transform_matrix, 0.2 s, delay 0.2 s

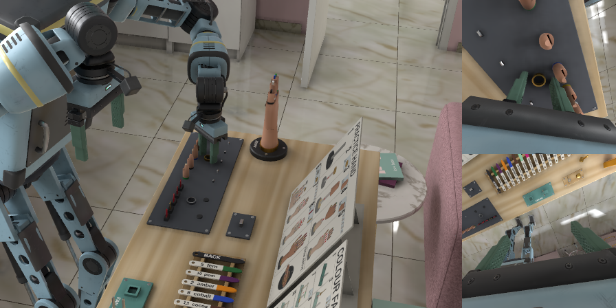R 401 -321 430, 0 0 -100, 0 -100 0, 110. L 348 267 15, -1 0 -100, -87 49 0, 40. Base. Camera 1004 -1190 1100, -31 77 -56, 92 39 3
right matrix: 1.000 -0.001 -0.002 0.401 -0.001 -1.000 0.001 -0.321 -0.002 -0.001 -1.000 0.430; gripper: 0.110
left matrix: -0.486 -0.874 -0.005 0.348 -0.874 0.486 -0.003 0.267 0.005 0.003 -1.000 0.015; gripper: 0.040
base: 0.000 0.000 0.000

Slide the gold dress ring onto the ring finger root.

left matrix: -0.485 -0.874 -0.005 0.348 -0.874 0.485 -0.003 0.267 0.005 0.003 -1.000 0.015; gripper: 0.000
